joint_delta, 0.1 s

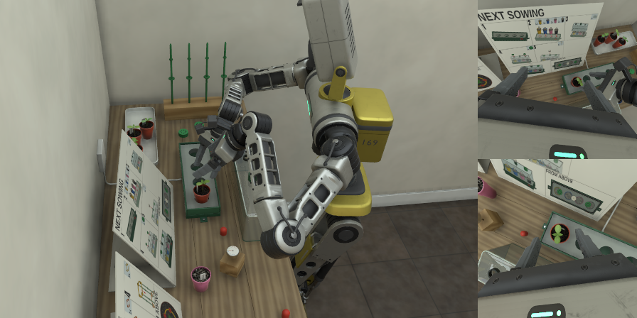R joints 65 20 -73 112 -128 85 39, 418 40 165, 33 33 -89, 71 -71 0, 68. L joints 66 57 -36 137 -108 98 48, 410 196 336, 61 -18 -77, -29 -96 0, 110. Torso joints 440. Base. Camera 358 1216 1231, -3 -76 -65, -100 -1 5

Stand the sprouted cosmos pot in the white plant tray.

R487500489488485482494500 L500500500499500500500500 B500500500
